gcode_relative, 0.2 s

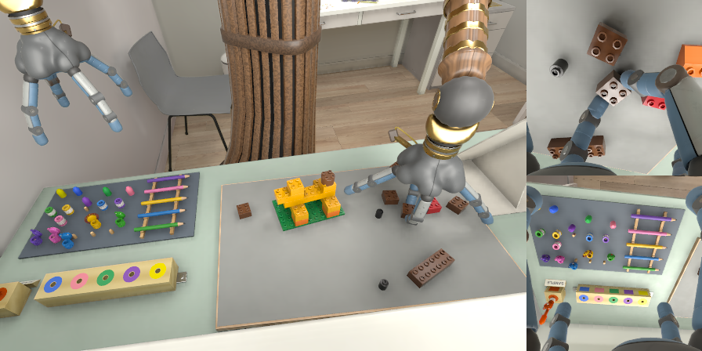R 585 -39 269, 0 0 -100, 0 100 0, 195, tips 0 -110 179, 109 0 179, 0 109 179, -109 0 179. L 296 659 41, 0 -1 -100, -97 -24 0, 29, tips 0 24 180, 146 0 158, 0 -24 181, -145 0 157. Base. Camera 807 642 595, -55 -45 -71, -56 82 -9

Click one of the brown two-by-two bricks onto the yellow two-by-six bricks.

T2 G91 G1 X-0.5 Y-0.4 Z21.9 A0.0 B0.0 C0.0 S10.7
T2 M100 (thumb) 0.0 -16.4 -11.2
T2 M100 (index) -4.4 0.0 3.3
T2 M100 (middle) 0.0 26.7 -18.0
T2 M100 (ring) 4.0 0.0 4.1
